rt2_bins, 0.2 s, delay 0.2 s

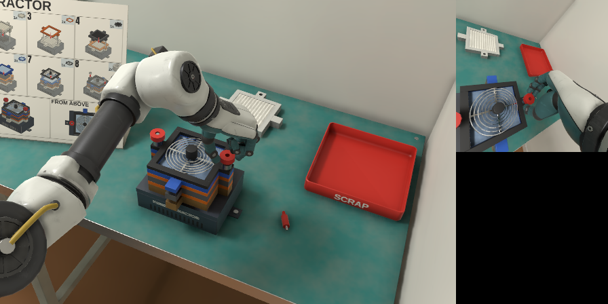R 451 -522 151, 1 1 -100, 75 -66 1, 25, tips 15 26 124, 24 66 125, 6 66 125, -10 40 66, -21 39 60. Base. Camera -125 -735 733, 68 25 -69, 39 -92 6

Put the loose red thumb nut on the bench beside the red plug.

0 128 128 128 127 128 173 204 128 126 127 127 130 128 128 125 128 128 128 128 128 128 128 128 128 128
